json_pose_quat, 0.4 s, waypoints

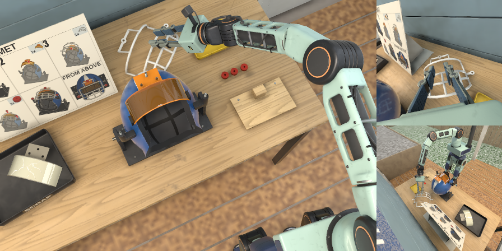R 775 267 853, 48 67 -57, 81 -59 -1, 29. Base. Camera 115 367 1976, 30 -9 -95, -29 -96 0
{"arm": {"position": [0.775, 0.267, 0.853], "rotation": [0.216, -0.791, -0.398, -0.412], "gripper": 0.029}, "base": [0.000, 0.000, 0.000]}

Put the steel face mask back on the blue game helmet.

{"arm": {"position": [0.775, 0.266, 0.809], "rotation": [0.211, -0.794, -0.394, -0.412], "gripper": 0.030}}
